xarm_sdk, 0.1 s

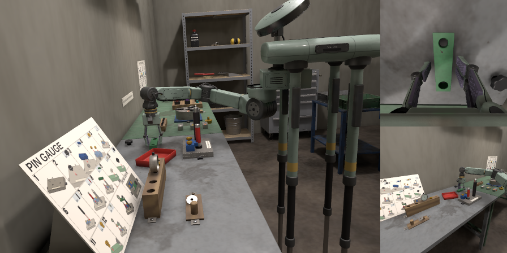R 764 27 22, 0 0 -100, 98 19 0, 56. Base. Camera 336 1387 446, 17 -96 -25, -99 -15 -7
arm.set_servo_cartesian([764.0, 27.4, 21.8, 179.9, -0.1, 100.9])
arm.set_gripper_position(400)
base.move(0.0, 0.0, 0.0)

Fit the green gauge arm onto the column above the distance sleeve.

arm.set_gripper_position(173)
